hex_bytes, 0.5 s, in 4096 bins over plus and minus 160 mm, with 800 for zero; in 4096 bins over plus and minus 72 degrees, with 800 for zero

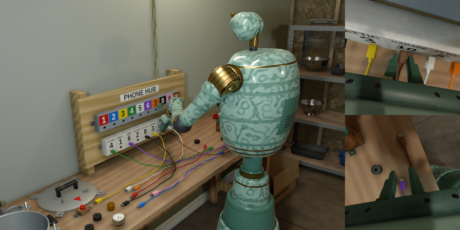R 352 698 1818, 36 89 29, 64 -1 -77, 26. L -70 686 1786, -40 85 34, 65 0 76, 20. Base. Camera 818, -1 32 95, 100 2 0

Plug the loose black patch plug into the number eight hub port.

800800800800800800C2C7E97FE792800800800C2C7FC801800
